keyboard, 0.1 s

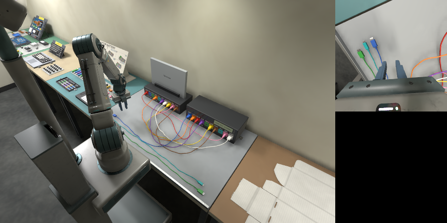R -302 806 968, 1 100 -1, 83 0 56, 25. Base. Camera 890, 0 66 75, 100 1 0

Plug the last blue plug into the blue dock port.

> a20 f4 w3 q4
